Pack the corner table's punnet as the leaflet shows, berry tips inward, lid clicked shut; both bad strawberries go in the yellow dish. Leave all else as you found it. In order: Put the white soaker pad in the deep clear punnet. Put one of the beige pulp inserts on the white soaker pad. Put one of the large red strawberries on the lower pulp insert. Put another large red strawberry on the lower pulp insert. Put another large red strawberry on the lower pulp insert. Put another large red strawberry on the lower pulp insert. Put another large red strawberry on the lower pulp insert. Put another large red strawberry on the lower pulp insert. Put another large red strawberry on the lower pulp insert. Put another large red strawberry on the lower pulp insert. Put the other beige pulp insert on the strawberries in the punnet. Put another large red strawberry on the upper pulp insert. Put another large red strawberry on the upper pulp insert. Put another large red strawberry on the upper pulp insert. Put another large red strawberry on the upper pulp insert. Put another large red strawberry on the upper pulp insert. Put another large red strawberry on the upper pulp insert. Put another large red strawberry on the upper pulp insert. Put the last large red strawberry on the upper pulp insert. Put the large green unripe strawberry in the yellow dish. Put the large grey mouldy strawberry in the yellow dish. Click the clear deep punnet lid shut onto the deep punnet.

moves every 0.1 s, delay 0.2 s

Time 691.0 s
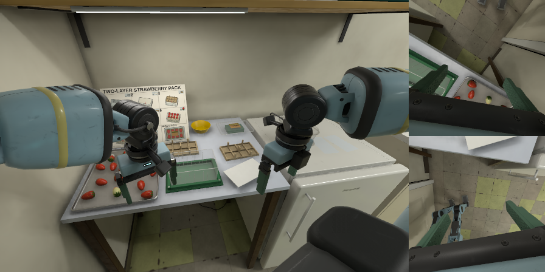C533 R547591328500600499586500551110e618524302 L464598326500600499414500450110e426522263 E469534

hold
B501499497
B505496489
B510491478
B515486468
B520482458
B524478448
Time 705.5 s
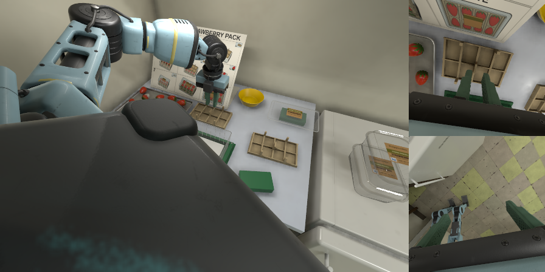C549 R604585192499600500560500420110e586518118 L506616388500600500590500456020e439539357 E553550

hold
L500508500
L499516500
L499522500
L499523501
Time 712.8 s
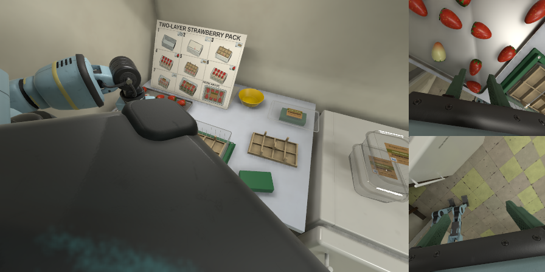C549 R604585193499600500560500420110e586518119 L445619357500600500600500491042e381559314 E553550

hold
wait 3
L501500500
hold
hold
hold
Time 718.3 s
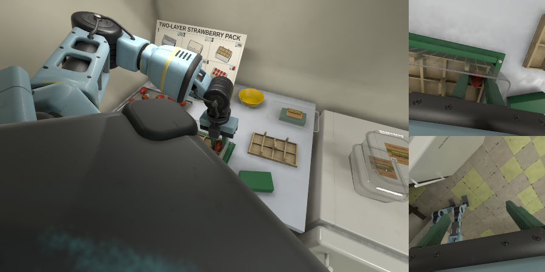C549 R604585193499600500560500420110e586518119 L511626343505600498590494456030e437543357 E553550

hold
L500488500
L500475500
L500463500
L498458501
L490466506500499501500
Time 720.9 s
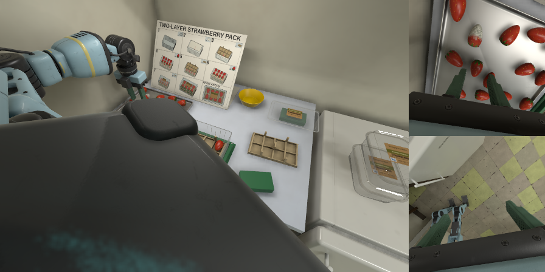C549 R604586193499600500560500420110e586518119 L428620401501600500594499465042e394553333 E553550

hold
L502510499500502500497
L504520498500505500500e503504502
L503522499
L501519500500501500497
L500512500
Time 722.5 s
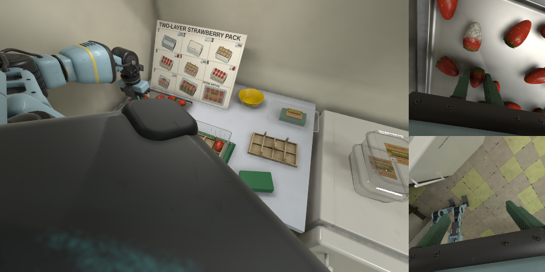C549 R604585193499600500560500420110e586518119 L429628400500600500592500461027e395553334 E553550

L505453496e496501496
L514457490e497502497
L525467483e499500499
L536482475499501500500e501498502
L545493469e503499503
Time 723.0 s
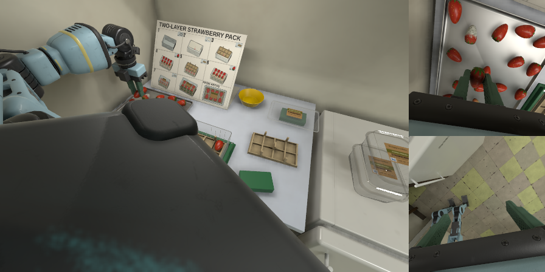C549 R604585193499600500560500420110e586518119 L434608397500600501592500461026e393553331 E553550

L548499466500501500500e505499506
L550499465500501500500e508496509
L550501465e512494513
L550500465499501499500e516492516
L549500465e520490518
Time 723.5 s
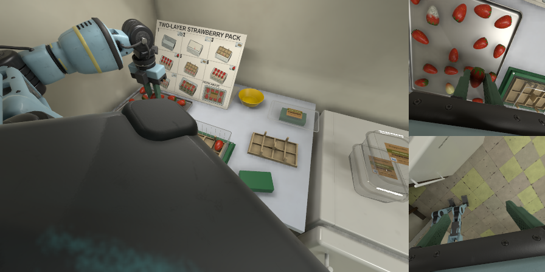C549 R604585192499600500560500420110e586518119 L455604382500600501591501460026e394552333 E553550

L549501465500501500500e524489521
L550501465500502500500
L549503465
L547504467499501499500
L543506470
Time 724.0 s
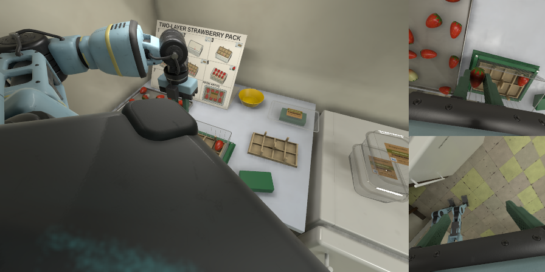C549 R604585192499600500560500420110e586518119 L484605361499600501590501457026e411545347 E553550

L534505477500501499500
L523504484e524490510
L511503491e512494504
hold
hold
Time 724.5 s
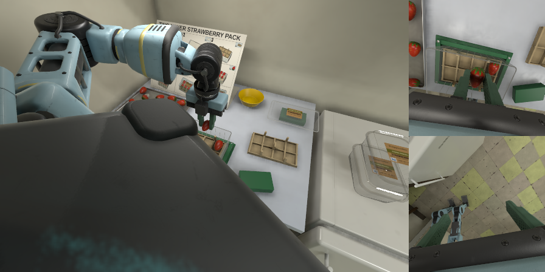C549 R604585192499600500560500420110e585518118 L501607348500600501590501456026e426540354 E553550

hold
hold
hold
L500511500
L500525500
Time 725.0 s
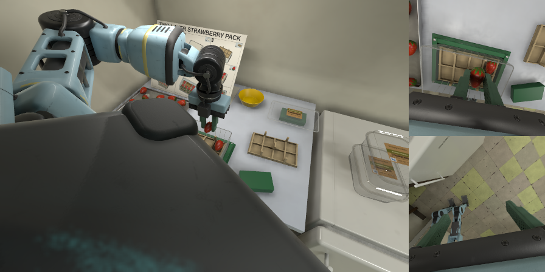C549 R604586193499600500560500420110e586518119 L502608348500600500590500456026e426540354 E553550

L500535500
L501537501
L501529501
L500519500
L499509500
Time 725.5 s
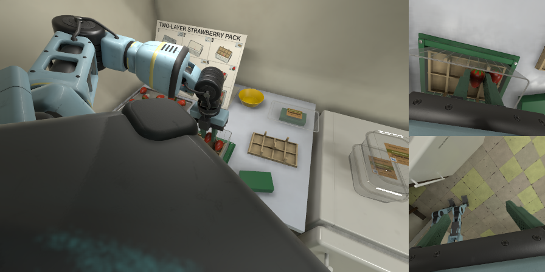C549 R604585193499600500560500420110e586518119 L502624348500600500590500456026e430544355 E553550

L500502500500500500504
hold
L500500500
hold
hold
hold
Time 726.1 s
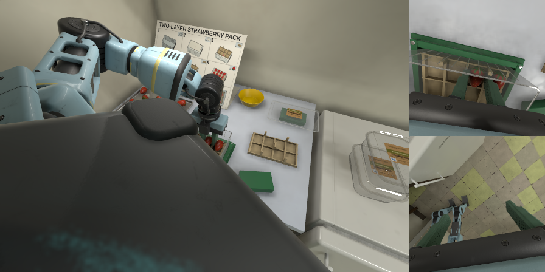C549 R604585193499600500560500420110e586518119 L502626348500600500590500457030e430545355 E553550

L500489500
L500476500
L500464500e491491497
L499459500e491490497
L495465505500503500500e488492496
L488477512500507500512
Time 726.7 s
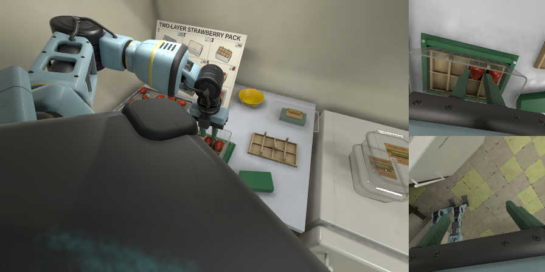C549 R604586193499600500560500420110e586518119 L502615348500600500590500456030e427542354 E553550

L478488523500513500500
L469497533500519501500
L463501539500522501500
L462502541500523501500
L461505541500524501500
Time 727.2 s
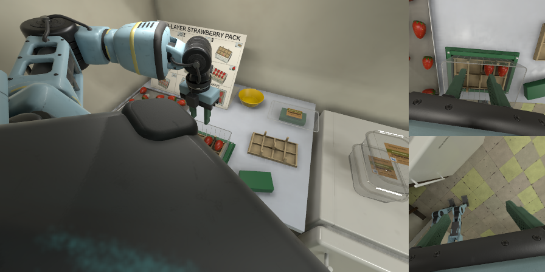C549 R604585193499600500560500420110e586518119 L491606359500600500578500437042e413544348 E553550

L462509540501524500500
L462514540501523500500
L463518539501522501500
L466521536500521501500
L470522533500519500500
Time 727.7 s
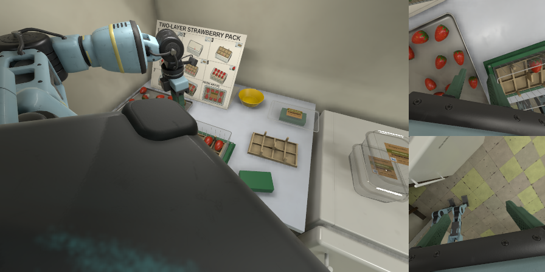C549 R604585193499600500560500420110e586518119 L471610381501600500544499410042e404547342 E553550

L477517525501515500500
L485512516501510501500
L493506508501505500500
hold
L500500500500500500500
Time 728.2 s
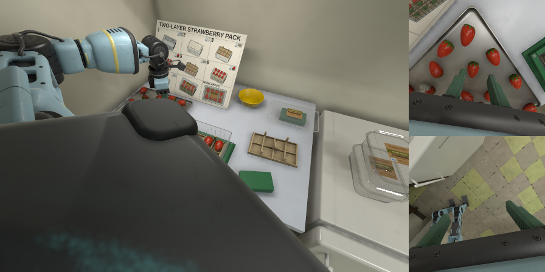C549 R604585193499600500560500420110e586518119 L458619395500600500518500402042e404547342 E553550

hold
L500501500500499500497
L499510500500496500500
L499519501500493500500
L500522501
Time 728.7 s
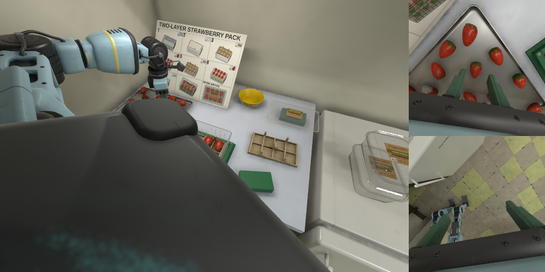C549 R604585193499600500560500420110e586518119 L458620395500600500519500402039e404547343 E553550

L500519501500498500497
L500511500
L500504500500500500497
hold
L500500500500500500497
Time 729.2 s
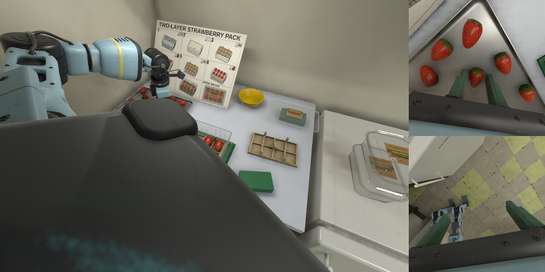C549 R604585193499600500560500420110e586518119 L458629395500600500525500403033e407547344 E553550

hold
L500500500500500500497
hold
L500498500500500500497
L500487500
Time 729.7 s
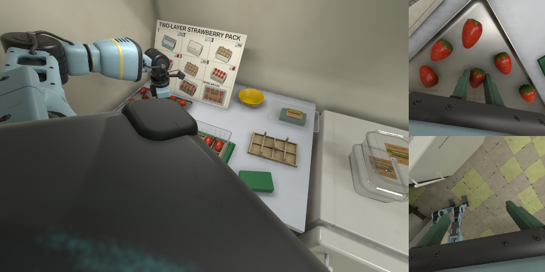C549 R604585193499600500560500420110e586518119 L458629395500600500525500403028e407547344 E553550

L500473500500500500497
L502458498500499500500
L505451494500497500500
L513457483500490500500
L523470471500483500500
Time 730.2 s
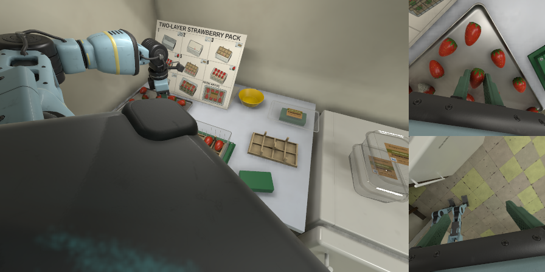C549 R604585193499600500560500420110e586518119 L459615395500600500526500403026e403547342 E553550

L533484461500478500500
L538495455499474500500
L540500452499472500500
L541502451499471500500
L540504452500472499500
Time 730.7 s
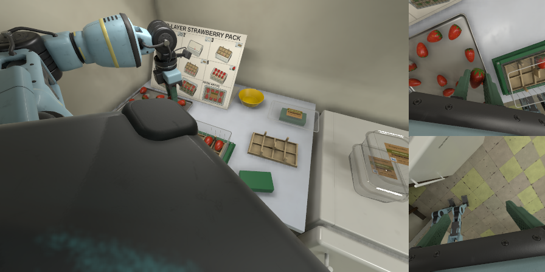C549 R604585193499600500560500420110e586518119 L473604376500600500559500420026e405546343 E553550

L536506456500475499500
L528507466499480499500
L519506477499486499500
L510504488499493500500e509497506
Le503496503
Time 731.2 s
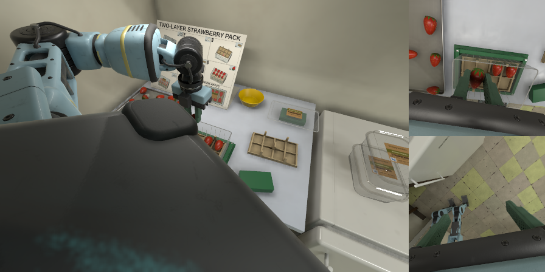C549 R604585193499600500560500420110e586518119 L491607354500600501588500453026e415545349 E553550

hold
hold
hold
L500512500
L500525500
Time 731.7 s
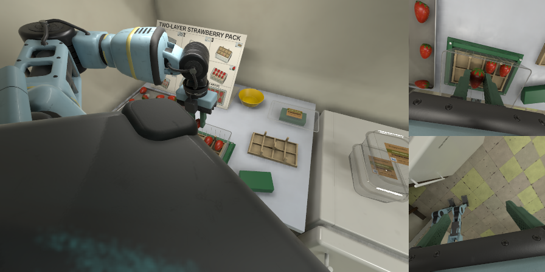C549 R604585193499600500560500420110e586518119 L493607352500600500590500456026e416544350 E553550

L500535500
L500537500
L500529500
L500519500
L501509500
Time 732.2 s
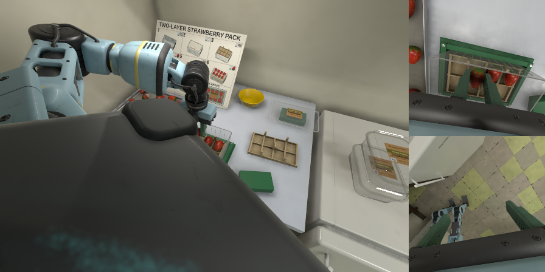C549 R604585193499600500560500420110e586518119 L493623352499600500590500456026e419546351 E553550

L500503500500500499504
hold
hold
hold
hold
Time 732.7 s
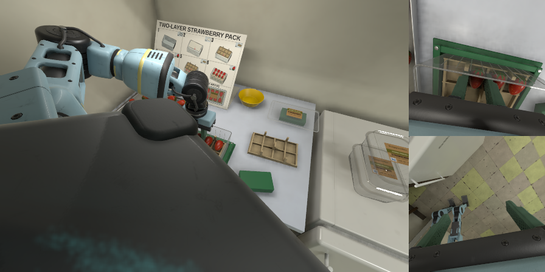C549 R604585193499600500560500420110e586518119 L493626352501600500590499456030e419547351 E553550

hold
L500487500
L500472500
L500460500
L498457502500500501500
L492468511500502501500
L484483522500504500512
